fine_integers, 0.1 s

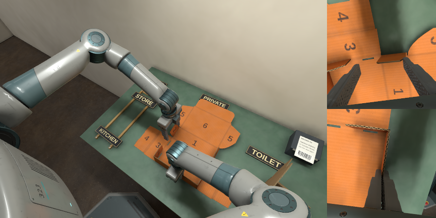R 465 -152 51, 0 0 -100, -99 -17 0, 3. L 594 22 86, 2 0 -100, 99 16 2, 91. Base. Camera 286 -339 946, 35 46 -81, 71 -70 -9
46456,-15235,5147,-24039,20218,-3,253,59353,2187,8602,20240,23850,215,9079,0,0,0

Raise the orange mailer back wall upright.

46612,-15194,4944,-23926,20323,-27,0,55645,1612,9417,20318,23931,29,8968,-7,1,0
